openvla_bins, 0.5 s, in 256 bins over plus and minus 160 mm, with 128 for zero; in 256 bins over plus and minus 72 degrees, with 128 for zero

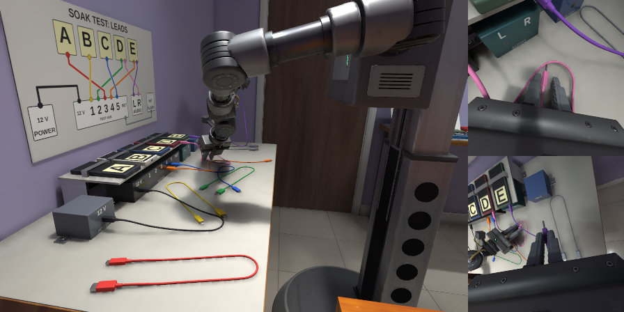R -17 -256 1194, -45 89 4, 15 3 99, 8. L -103 2 1043, -35 54 77, 87 -13 48, 19. Base. Camera 321, 2 -96 -29

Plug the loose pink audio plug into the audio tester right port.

128 128 128 128 128 128 0 126 129 130 128 128 128 44 128 128 128
